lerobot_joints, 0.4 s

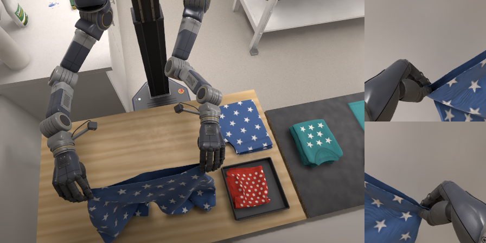R joints 42 68 -48 63 68 -27 -18, 771 -301 1182, 74 17 -65, 63 15 76, 0, tips 16 38 125, 22 52 126, 4 48 125, -13 47 122, -28 49 109. L joints -29 61 37 69 5 -39 -36, 771 56 1182, 75 -19 -64, -61 16 -77, 0, tips 15 -42 124, 22 -51 126, 4 -47 125, -13 -47 122, -28 -49 110. Torso joints 610. Base. Camera 885 -49 1852, -39 10 -92, 22 97 1
{"right_j1.pos": 41.6, "right_j2.pos": 68.3, "right_j3.pos": -48.4, "right_j4.pos": 62.9, "right_j5.pos": 68.0, "right_j6.pos": -27.1, "right_j7.pos": -17.9, "right_grip.pos": 0, "right_thumb_x.pos": 16.3, "right_thumb_y.pos": 37.8, "right_thumb_z.pos": 124.6, "right_index_x.pos": 22.0, "right_index_y.pos": 51.8, "right_index_z.pos": 126.1, "right_middle_x.pos": 3.6, "right_middle_y.pos": 47.7, "right_middle_z.pos": 125.3, "right_ring_x.pos": -12.8, "right_ring_y.pos": 46.6, "right_ring_z.pos": 121.8, "right_little_x.pos": -27.9, "right_little_y.pos": 49.2, "right_little_z.pos": 109.3, "left_j1.pos": -29.5, "left_j2.pos": 61.2, "left_j3.pos": 36.9, "left_j4.pos": 68.6, "left_j5.pos": 5.0, "left_j6.pos": -38.7, "left_j7.pos": -36.0, "left_grip.pos": 0, "left_thumb_x.pos": 15.4, "left_thumb_y.pos": -41.7, "left_thumb_z.pos": 124.3, "left_index_x.pos": 21.6, "left_index_y.pos": -51.3, "left_index_z.pos": 126.0, "left_middle_x.pos": 3.9, "left_middle_y.pos": -47.0, "left_middle_z.pos": 125.4, "left_ring_x.pos": -12.9, "left_ring_y.pos": -47.3, "left_ring_z.pos": 121.5, "left_little_x.pos": -28.0, "left_little_y.pos": -49.1, "left_little_z.pos": 109.6, "t1.pos": 609.7, "forward.pos": 0.0, "left.pos": 0.0, "turn_left.pos": 0.0}

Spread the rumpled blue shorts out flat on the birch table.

{"right_j1.pos": 48.1, "right_j2.pos": 60.6, "right_j3.pos": -50.0, "right_j4.pos": 75.6, "right_j5.pos": 58.6, "right_j6.pos": -31.5, "right_j7.pos": -10.4, "right_grip.pos": 0, "right_thumb_x.pos": 21.1, "right_thumb_y.pos": 79.5, "right_thumb_z.pos": 100.4, "right_index_x.pos": 17.8, "right_index_y.pos": 24.8, "right_index_z.pos": 112.8, "right_middle_x.pos": 5.5, "right_middle_y.pos": 36.9, "right_middle_z.pos": 118.9, "right_ring_x.pos": -12.8, "right_ring_y.pos": 46.5, "right_ring_z.pos": 121.8, "right_little_x.pos": -27.7, "right_little_y.pos": 49.5, "right_little_z.pos": 109.3, "left_j1.pos": -34.8, "left_j2.pos": 52.0, "left_j3.pos": 38.5, "left_j4.pos": 80.8, "left_j5.pos": 4.0, "left_j6.pos": -41.9, "left_j7.pos": -32.9, "left_grip.pos": 1, "left_thumb_x.pos": 21.4, "left_thumb_y.pos": -81.4, "left_thumb_z.pos": 99.6, "left_index_x.pos": 18.2, "left_index_y.pos": -25.9, "left_index_z.pos": 112.9, "left_middle_x.pos": 4.9, "left_middle_y.pos": -35.1, "left_middle_z.pos": 118.4, "left_ring_x.pos": -12.8, "left_ring_y.pos": -48.0, "left_ring_z.pos": 121.4, "left_little_x.pos": -27.1, "left_little_y.pos": -49.9, "left_little_z.pos": 109.5, "t1.pos": 609.6, "forward.pos": -0.1, "left.pos": 0.0, "turn_left.pos": 0.0}
